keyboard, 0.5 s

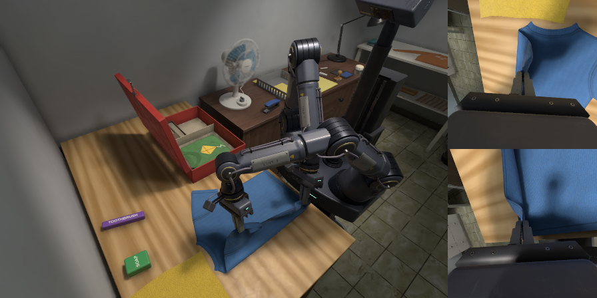R 318 749 566, -3 91 -41, -43 36 83, 3. L 63 691 415, 20 95 -26, -57 33 75, 3. Base. Camera 802, 1 66 75, 100 -2 0

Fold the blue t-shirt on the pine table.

R> a9 f10 w13 k6 e12 l6 x3 L> a26 f26 w34 k4 l3 x2
